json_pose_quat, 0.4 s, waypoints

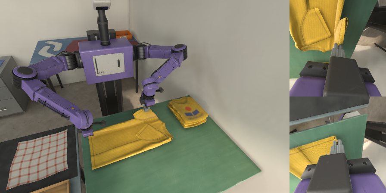R 451 -205 52, -32 0 -95, -95 -1 32, 3. L 446 147 131, -15 0 -99, -99 -1 15, 3. Base. Camera 1051 -118 789, -71 29 -64, 36 93 4
{"right": {"position": [0.451, -0.205, 0.052], "rotation": [0.117, 0.701, -0.694, -0.115], "gripper": 0.003}, "left": {"position": [0.446, 0.147, 0.131], "rotation": [0.052, 0.708, -0.702, -0.051], "gripper": 0.003}, "base": [0.000, 0.000, 0.000]}

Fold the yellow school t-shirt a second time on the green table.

{"right": {"position": [0.470, -0.205, 0.046], "rotation": [0.197, 0.682, -0.676, -0.197], "gripper": 0.000}, "left": {"position": [0.508, 0.148, 0.107], "rotation": [0.109, 0.702, -0.696, -0.109], "gripper": 0.005}}
